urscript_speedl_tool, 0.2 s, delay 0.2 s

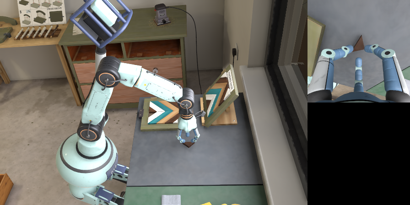R 32 1177 1083, -1 100 0, -2 0 -100, 32, tips 0 -24 147, 21 12 147, -21 12 147. Base. Camera 1226, -7 65 76, 99 11 0

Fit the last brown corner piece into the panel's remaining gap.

speedl(in_tool([0.000, 0.000, 0.000, 0.00, 0.00, 0.00]), a=5)
rq_move(198)
set_thumb([0.000, 0.000, 0.000])
set_index([0.000, 0.000, 0.000])
set_middle([0.000, 0.000, 0.000])
set_base([0.000, 0.000, 0.00])
